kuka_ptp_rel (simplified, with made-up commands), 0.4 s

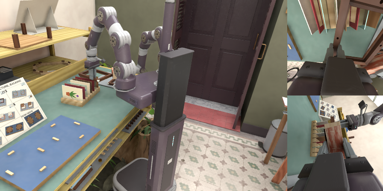R joints 9 25 74 73 -90 -91 -82, 386 -18 177, 15 99 1, 0 -1 100, 49. L joints -2 15 20 111 0 34 14, 403 177 187, -1 0 -100, 21 -98 0, 15. Torso joints 790. Base. Camera -789 947 786, 60 -65 -46, -71 -70 6

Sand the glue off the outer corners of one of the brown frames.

R: PTP_REL {A1 -4.10, A2 -4.15, A3 3.98, A4 5.49, A5 4.06, A6 -0.03, A7 -5.17}
R: GRIP(41.0)
L: PTP_REL {A1 -0.27, A2 0.60, A3 -0.14, A4 -0.66, A5 -0.16, A6 0.35, A7 0.41}
L: GRIP(0.3)
